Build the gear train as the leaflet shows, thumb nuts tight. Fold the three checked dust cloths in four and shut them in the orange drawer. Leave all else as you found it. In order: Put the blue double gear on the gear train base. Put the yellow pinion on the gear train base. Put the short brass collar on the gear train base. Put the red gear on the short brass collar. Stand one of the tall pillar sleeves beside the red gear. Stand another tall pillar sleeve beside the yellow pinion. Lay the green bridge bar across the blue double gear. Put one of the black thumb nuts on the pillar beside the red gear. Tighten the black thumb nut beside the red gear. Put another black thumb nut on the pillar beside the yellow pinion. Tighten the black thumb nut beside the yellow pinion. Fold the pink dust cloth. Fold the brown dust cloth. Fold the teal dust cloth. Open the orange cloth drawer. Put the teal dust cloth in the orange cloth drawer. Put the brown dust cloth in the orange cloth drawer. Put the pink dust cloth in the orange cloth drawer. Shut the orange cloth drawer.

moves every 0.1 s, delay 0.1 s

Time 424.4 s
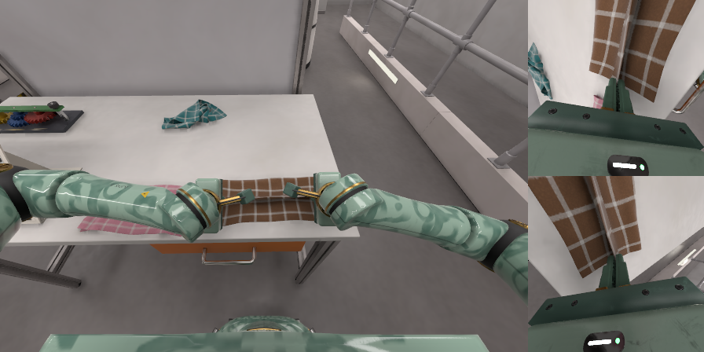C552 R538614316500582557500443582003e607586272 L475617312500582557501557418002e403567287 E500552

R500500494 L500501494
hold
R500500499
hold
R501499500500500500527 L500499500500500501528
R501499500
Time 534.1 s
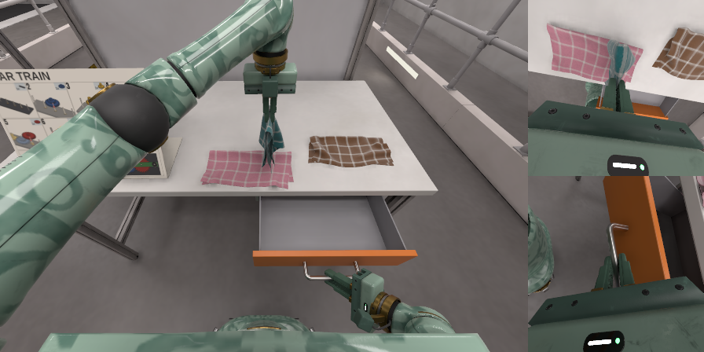C552 R546645276444558558500429571012e601590178 L507581353500600501600500499003e458544303 E500552

hold
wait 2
R498499496
R499500493
hold
R499501497
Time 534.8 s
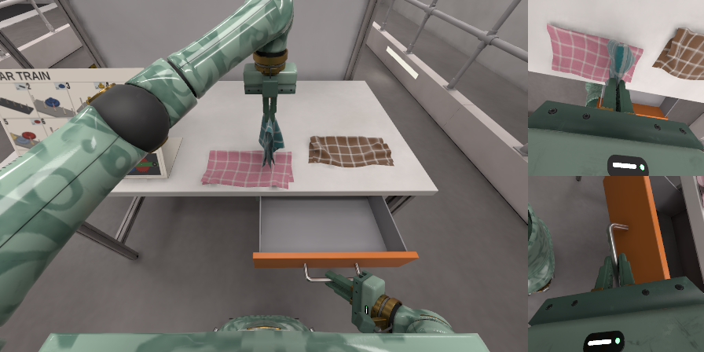C552 R547645274444558558500429571012e602589177 L507581353500600501600500499003e458544303 E500552

hold
hold
hold
R499501495
R499500492
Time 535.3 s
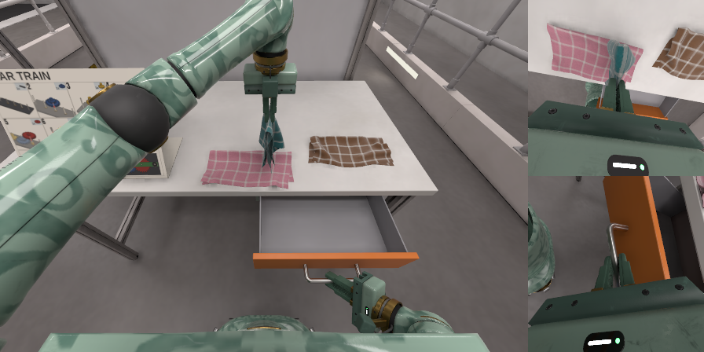C552 R547645274443558559500429570012e602588177 L507581353500600500600500499003e458544302 E500552

hold
hold
hold
hold
hold
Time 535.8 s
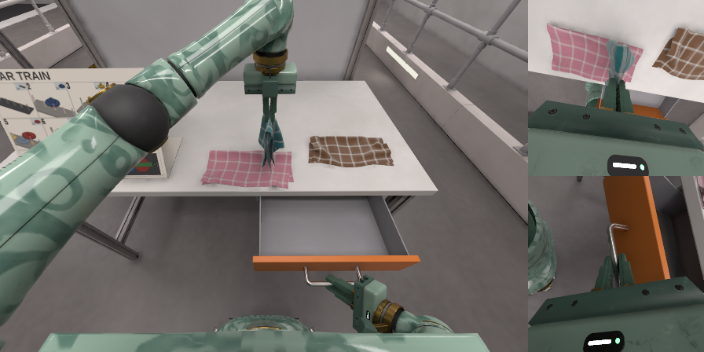C552 R546645272443558558500429571012e603587176 L507581353500600501600500499003e458544303 E500552

R499500495
R499500493500499500500
R499500494
hold
R499500498
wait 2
